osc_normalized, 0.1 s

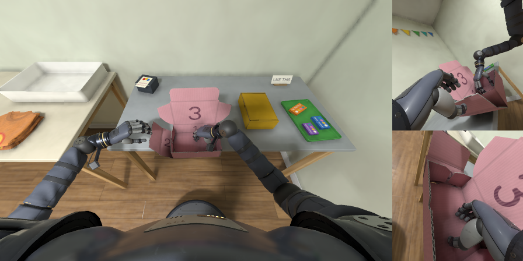R 472 -33 777, 0 0 -100, 58 81 0, 53, tips 15 13 124, 21 82 125, 4 81 125, -12 81 122, -27 82 110. L 435 223 900, 30 -71 -64, -25 59 -77, 44, tips 15 -17 124, 21 -76 125, 4 -76 125, -12 -76 122, -28 -79 109. Base. Head 0 55. Camera 119 0 1392, 58 0 -82, 0 -100 0

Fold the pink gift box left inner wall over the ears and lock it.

[0.000, 0.000, 0.000, 0.000, 0.000, 0.000, 0.22, 0.000, 0.000, 0.000, 0.000, 0.000, 0.000, 0.000, 0.000, 0.000, 0.000, 0.000, 0.000, 0.000, 0.000, 0.000, -0.001, 0.007, -0.002, 0.000, 0.000, 0.000, 0.08, 0.000, 0.000, 0.000, 0.000, 0.000, 0.000, 0.000, 0.000, 0.000, 0.000, 0.000, 0.000, 0.000, 0.000, 0.000, 0.000, 0.000, 0.000, 0.000, 0.000]
